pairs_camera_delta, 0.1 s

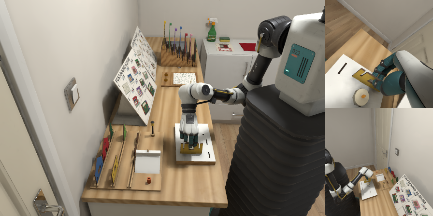R 127 155 1044, 0 84 54, -2 54 -84, 0, tips 15 40 124, 24 54 125, 6 54 125, -10 42 56, -22 42 51. Base. Camera 810, 0 -82 -57

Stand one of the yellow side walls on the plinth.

position x=+1 y=+2 z=+2 rotation rx=+0.0 ry=-0.6 rz=+0.8 thumb thumb_x=+1 thumb_y=+14 thumb_z=-5 index index_x=-2 index_y=-6 index_z=-3 middle middle_x=+0 middle_y=-6 middle_z=-3 ring ring_x=+0 ring_y=+0 ring_z=+0 little little_x=+0 little_y=+0 little_z=+0 | base forward=+0 left=+0 turn_left=+0.0
